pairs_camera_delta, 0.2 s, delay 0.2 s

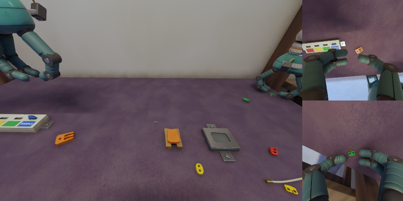R 463 -26 441, -1 81 58, -56 -49 67, 28, tips 0 -23 129, 12 22 131, -12 21 130. L -235 -44 243, 0 82 58, 98 10 -15, 22, tips 0 20 129, 12 -19 130, -12 -19 130. Base. Head 0 36. Camera 240, 0 -81 -59

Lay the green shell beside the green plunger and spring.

R: position x=+0 y=-8 z=-7 rotation rx=+0.0 ry=-9.4 rz=-6.2 grip=+1 thumb thumb_x=+0 thumb_y=+0 thumb_z=+0 index index_x=+0 index_y=+0 index_z=+0 middle middle_x=+0 middle_y=-1 middle_z=+0 | L: position x=+0 y=+0 z=+0 grip=+1 thumb thumb_x=+0 thumb_y=+0 thumb_z=-1 index index_x=+0 index_y=+0 index_z=+0 middle middle_x=+0 middle_y=+0 middle_z=+0 | base forward=+0 left=+0 turn_left=+0.0 | head pan=-0.1 tilt=-0.1
